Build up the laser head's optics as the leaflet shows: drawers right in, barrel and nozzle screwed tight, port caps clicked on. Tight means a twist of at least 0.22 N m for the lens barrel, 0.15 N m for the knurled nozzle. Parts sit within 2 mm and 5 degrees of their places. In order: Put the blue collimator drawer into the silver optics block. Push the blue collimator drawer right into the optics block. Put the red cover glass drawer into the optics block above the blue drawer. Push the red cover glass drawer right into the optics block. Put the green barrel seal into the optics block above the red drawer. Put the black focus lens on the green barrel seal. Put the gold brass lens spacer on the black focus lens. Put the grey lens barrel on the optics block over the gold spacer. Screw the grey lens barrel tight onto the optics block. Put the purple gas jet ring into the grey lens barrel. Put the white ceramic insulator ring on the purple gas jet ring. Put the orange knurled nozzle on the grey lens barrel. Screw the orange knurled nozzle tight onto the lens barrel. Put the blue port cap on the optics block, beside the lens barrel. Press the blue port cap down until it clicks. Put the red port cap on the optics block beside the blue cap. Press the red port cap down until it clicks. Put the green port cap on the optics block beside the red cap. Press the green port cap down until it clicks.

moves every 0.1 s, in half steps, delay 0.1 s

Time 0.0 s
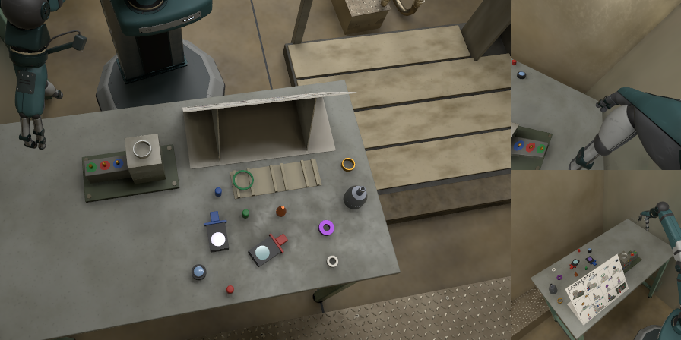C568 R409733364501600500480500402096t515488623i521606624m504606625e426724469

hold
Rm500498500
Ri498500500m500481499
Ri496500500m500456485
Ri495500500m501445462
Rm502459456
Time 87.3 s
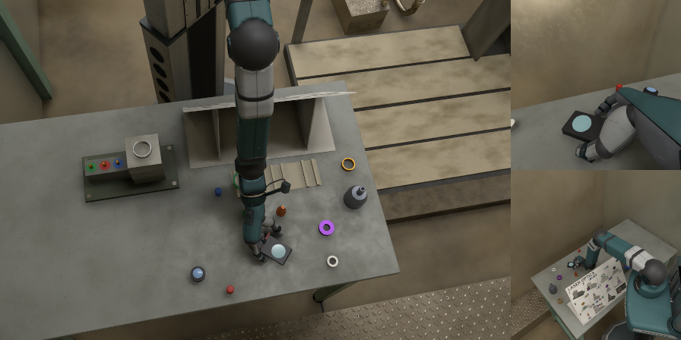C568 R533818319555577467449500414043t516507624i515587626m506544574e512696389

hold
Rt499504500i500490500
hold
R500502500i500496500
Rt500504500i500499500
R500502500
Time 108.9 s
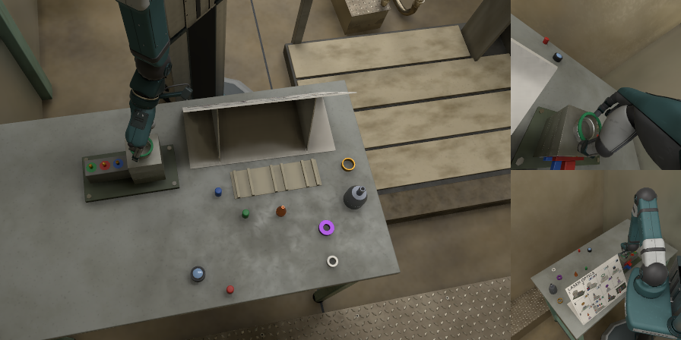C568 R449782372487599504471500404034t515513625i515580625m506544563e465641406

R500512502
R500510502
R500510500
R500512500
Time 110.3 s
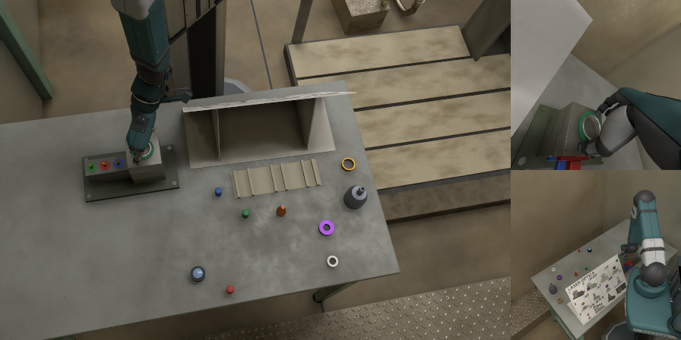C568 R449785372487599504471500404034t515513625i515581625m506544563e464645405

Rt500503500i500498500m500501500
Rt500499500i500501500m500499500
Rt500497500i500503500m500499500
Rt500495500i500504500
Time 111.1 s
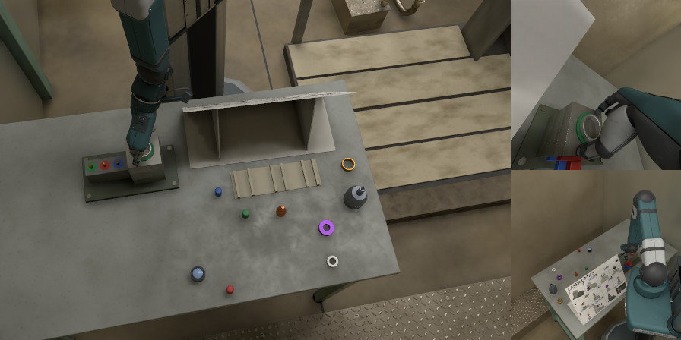C568 R449785372487599504471500404043t515507625i515587625m506543568e464645405

R500484498t500501500m500501504
R503466495498502498500m500501503
R506444480493508493500
R509428462487516488500m500500501
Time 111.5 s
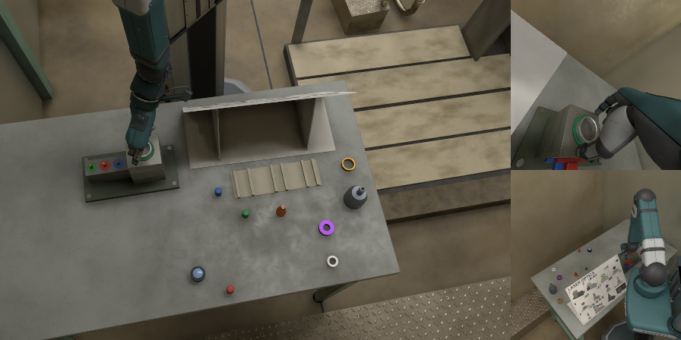C568 R450778370489599501468498405043t515507625i515587625m506544574e466639407

R516428429480526480500
R525440401471534469500
R536466387466536462500
R546492383463536458500
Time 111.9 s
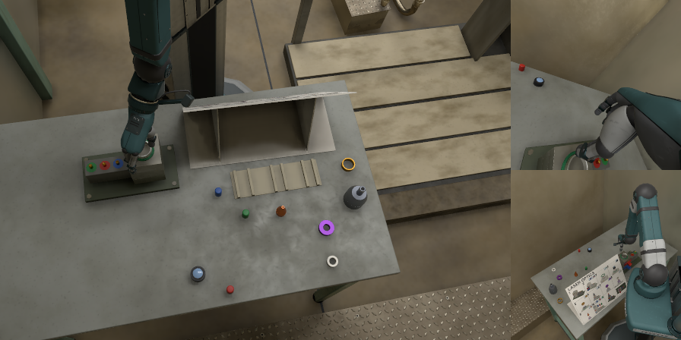C568 R456766349509598482446489417043t515507625i515587625m506544574e473633408

R551524388465532458500
R555552397467528458500
R554578412472524461500
R550598425477518466500
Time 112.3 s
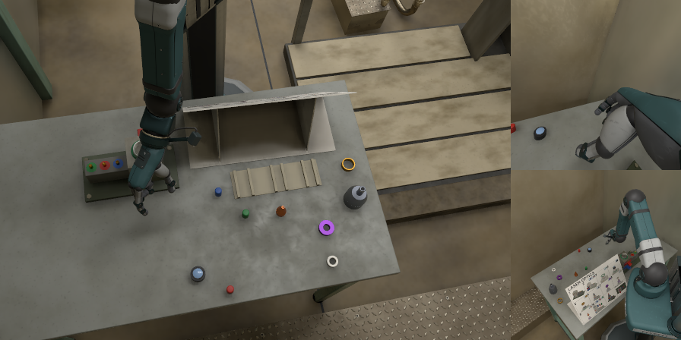C568 R466773328529586458427491432043t515507625i515587625m506544574e478651396

R543608440482512473500
R537608452485508478500
R529594463489506486500
R523580473492502491500
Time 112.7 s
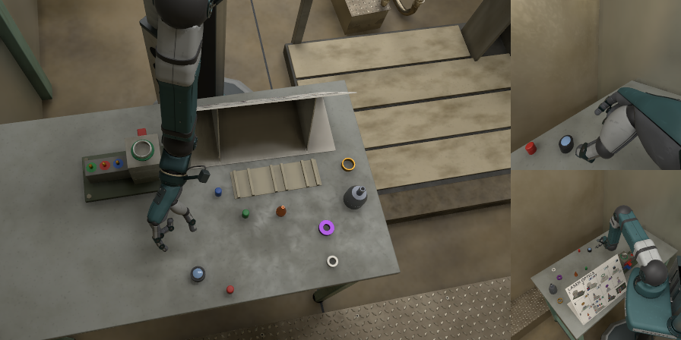C568 R476794314540574446420499439043t515507625i515587625m506544574e482677389

R516558480495500495500
R510540488
R503522495
R500510500500500500500
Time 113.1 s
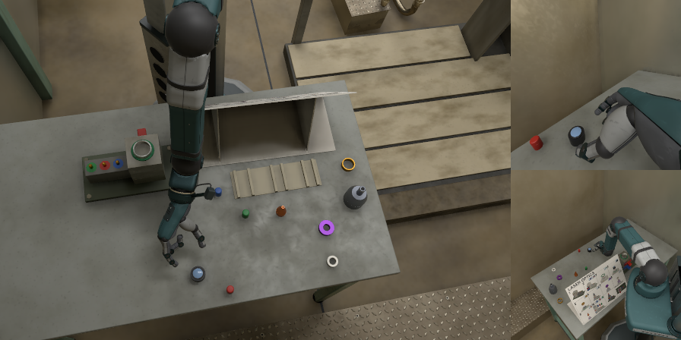C568 R480806310543571443420500440043t515507625i515587625m506544574e484688388

hold
hold
hold
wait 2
R504510487t500503500i500496500
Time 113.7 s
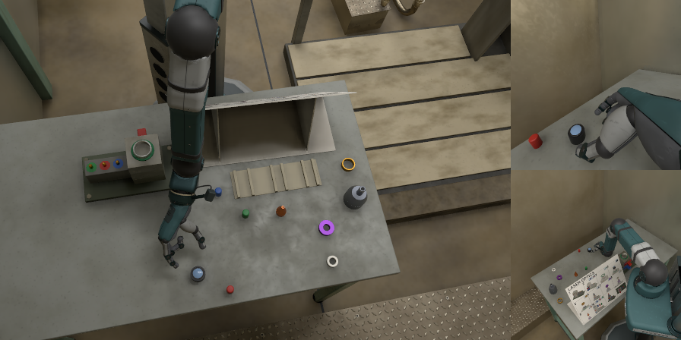C568 R480806310543571443420500440043t515507625i515587625m506544574e484688388

R509520474500498500500
R518532466500496500500t500503500
R521538463500496500500i500496500
R519532472500496500500t500509499i500489499m500500498
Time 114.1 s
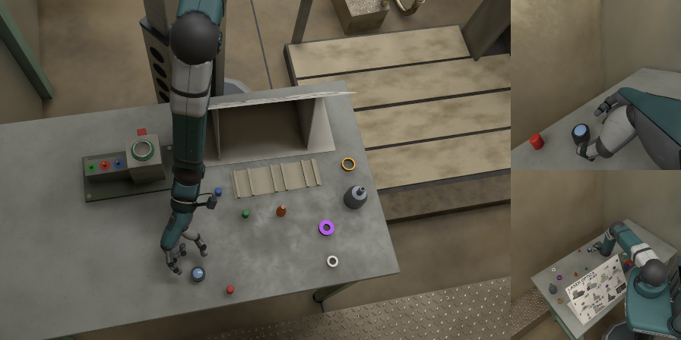C568 R483813303544571445422500438038t515510625i515582625m506544574e486698389

R513520483t500502500i500497500m500499500
R506510491500498500500t500499500i500503500m500500501
R501504496m500500501
hold
